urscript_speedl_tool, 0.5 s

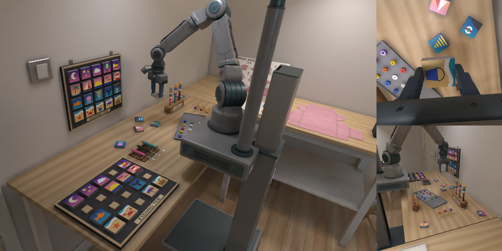R -122 537 1309, 0 100 1, -73 -1 68, 49. Base. Camera 1536, 5 48 87, 100 -9 0

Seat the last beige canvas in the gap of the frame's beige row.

speedl(in_tool([0.199, -0.187, 0.045, 0.00, 0.01, -0.11]), a=5)
rq_move(154)
set_base([0.000, 0.000, 0.000])
